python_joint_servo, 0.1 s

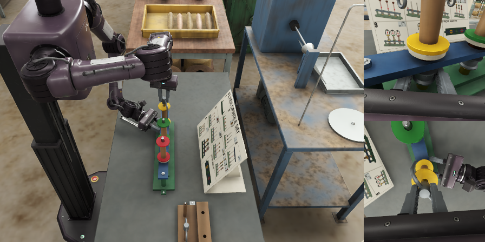R joints 94 -7 -109 86 -71 6 105, 387 105 256, -1 0 -100, -98 19 1, 20. L joints 17 34 -107 72 66 -1 -125, 385 105 59, 87 -44 -23, -45 -89 1, 37. Torso joints 876. Base. Camera 424 -877 1124, 3 70 -72, 100 -3 2
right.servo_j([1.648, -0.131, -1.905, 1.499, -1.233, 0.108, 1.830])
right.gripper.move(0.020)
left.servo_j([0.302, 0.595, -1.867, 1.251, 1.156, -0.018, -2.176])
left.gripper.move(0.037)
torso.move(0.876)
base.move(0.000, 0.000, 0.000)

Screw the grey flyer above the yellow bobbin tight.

right.servo_j([1.643, -0.131, -1.903, 1.496, -1.236, 0.104, 1.855])
right.gripper.move(0.000)
left.servo_j([0.289, 0.582, -1.855, 1.249, 1.169, -0.049, -2.189])
left.gripper.move(0.056)
